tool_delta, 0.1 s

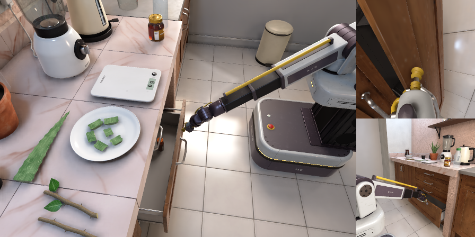R 43 1051 798, -59 80 8, 79 60 -12, 40. Camera 1424, 1 77 64, 100 -2 0

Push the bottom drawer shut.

R500454534506500500500
